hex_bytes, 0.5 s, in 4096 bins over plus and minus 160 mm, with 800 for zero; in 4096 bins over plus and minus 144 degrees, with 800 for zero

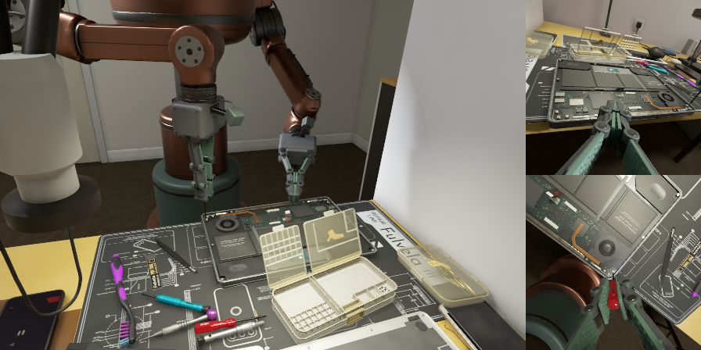R -109 335 594, 0 100 -1, -33 -1 -94, 12. L 84 388 678, -11 33 -94, -99 0 11, 0. Camera 422, 1 45 89, 100 -3 0

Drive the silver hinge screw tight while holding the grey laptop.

80A8247FD8038014ACFFF800800800800800800FFF
